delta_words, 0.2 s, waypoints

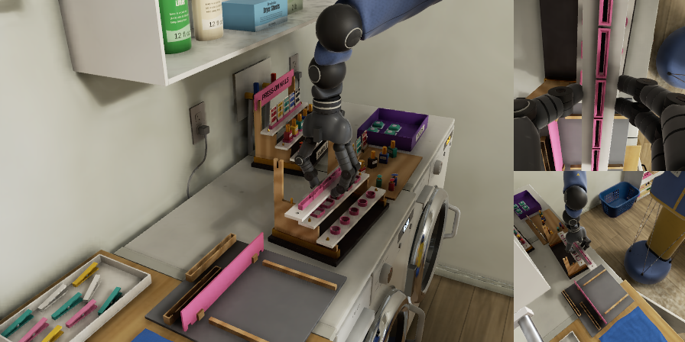R 140 547 984, 2 100 -1, 83 -3 -56, 36, tips 0 -30 176, 15 29 178, -15 29 178. Camera 720, -2 46 89, 100 4 0

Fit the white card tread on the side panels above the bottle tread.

R right 3 down 2 away 43 cw 1 close 15t500523492i500483495m500483495
